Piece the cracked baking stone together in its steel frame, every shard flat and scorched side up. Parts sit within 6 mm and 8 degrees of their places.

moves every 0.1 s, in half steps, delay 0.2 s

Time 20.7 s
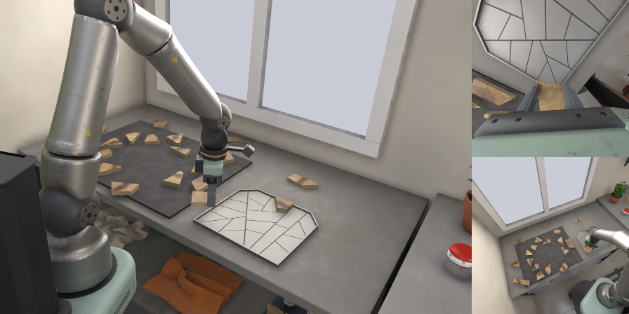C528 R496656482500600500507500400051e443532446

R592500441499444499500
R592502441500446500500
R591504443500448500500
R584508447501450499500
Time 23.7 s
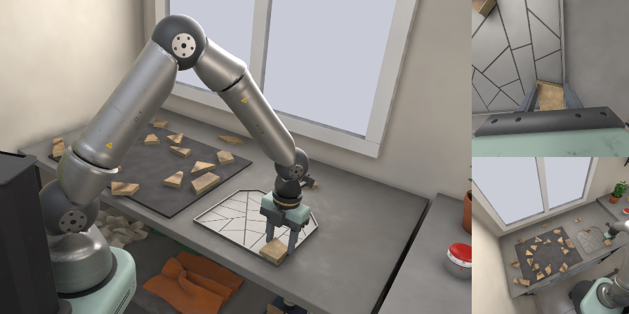C528 R538670455500600500579500439054e476546445

R500498500
R500484500
R499468501
R492450512500498500500
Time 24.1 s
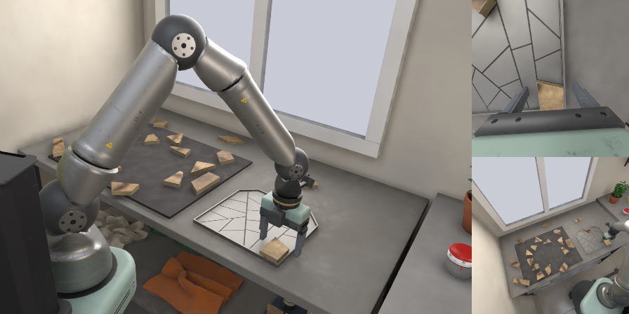C528 R538670455500600500579500439089e476546445

R483440528
R467444551500496500500
R453456571500494500500
R445474586500494500500
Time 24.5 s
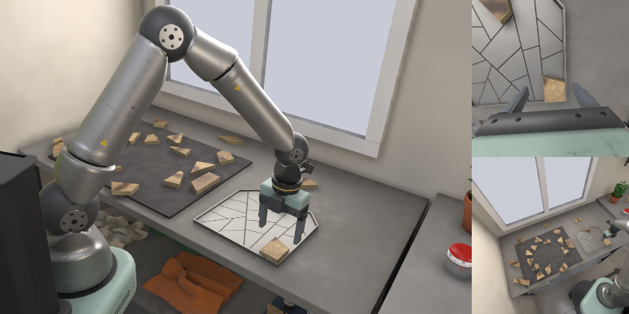C528 R536660458500600500580500440089e470541444

R444488590500494500500
R444496590500494500500
R444500590500494500500
R443500589501492501500
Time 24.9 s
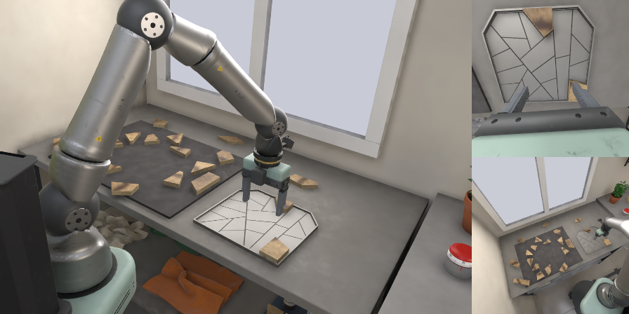C528 R526653473500600500582500443089e460538447

R443500589501492501500
R444500590500494500500
R444502590500494500500
R444502590500492500500
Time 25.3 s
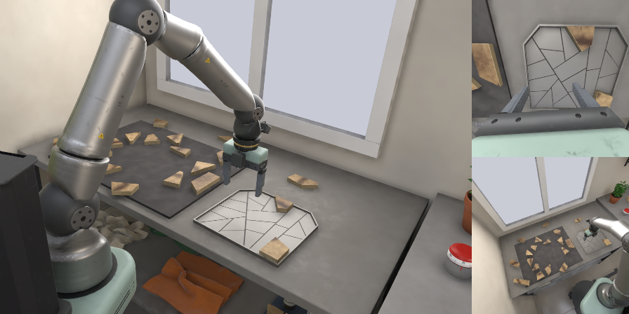C528 R512653495500600500585500448089e455538453

R444498590500492500500
R443500589501494501500
R443500589501494501500
R444500587500494500500
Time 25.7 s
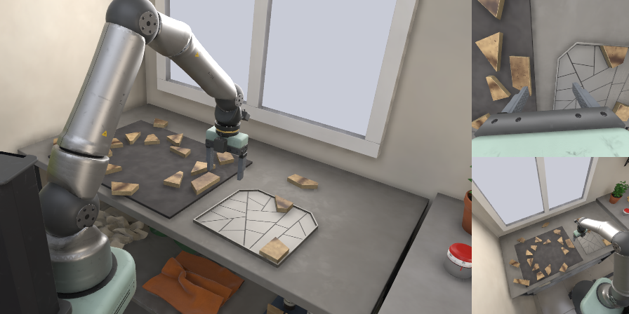C528 R502653513500600500588499452089e452541461

R444500590500494500500
R444502590500492500500
R444500590500492500500
R443500589501494501500
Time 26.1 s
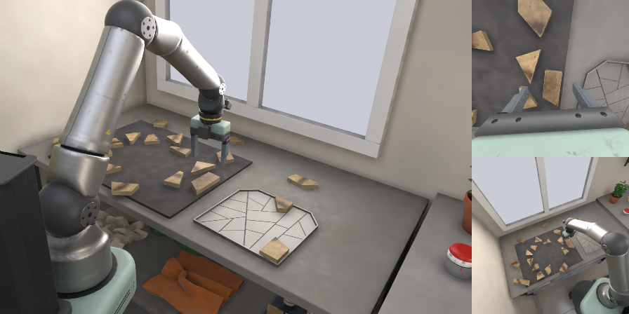C528 R487653535500600499590500456089e449545470

R443500589501494501500
R444502590501494499500
R445504589501494499500
R451508580500494500500
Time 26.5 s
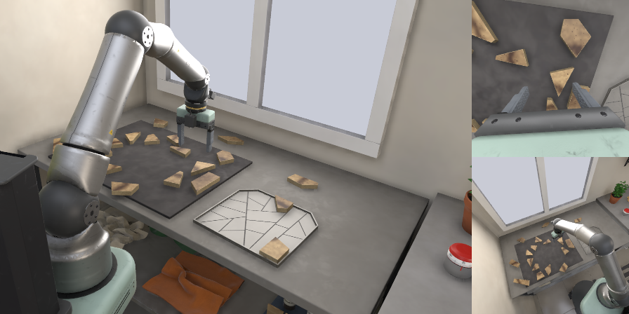C528 R475653555499600499592500461089e445552481

R457514570501494501500
R465524552
R477528533500498500500
R489526517500498500500
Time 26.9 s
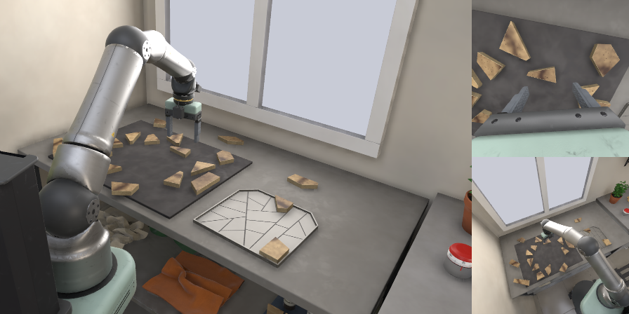C528 R464655572500600500594500466089e442562492

R497522506
R500512500
hold
hold
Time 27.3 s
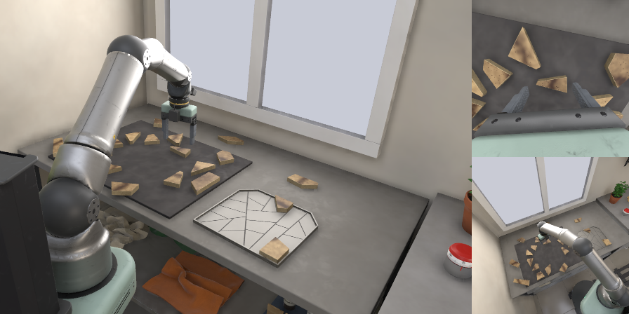C528 R461660577500600500594500467089e441568496

hold
R501510499
R501520496500498500500
R501528496
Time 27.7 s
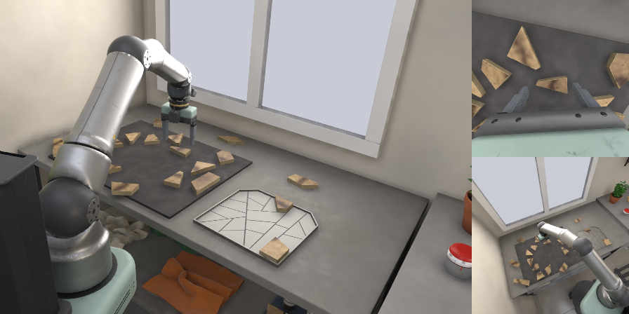C528 R461661577500600500594500467089e441568496

R501530499
R500526500
R500516500
hold
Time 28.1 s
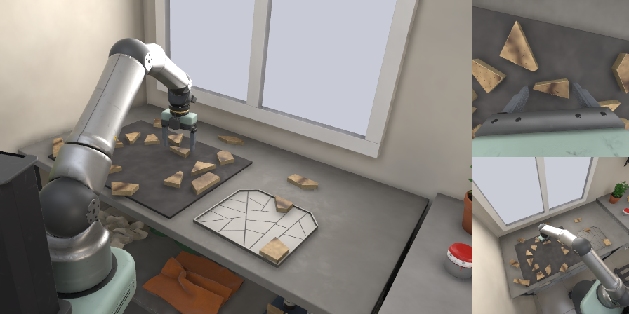C528 R461667577500600500595500468089e442569497

R500502500
hold
hold
R500500500500500500460
R500500500500500500460
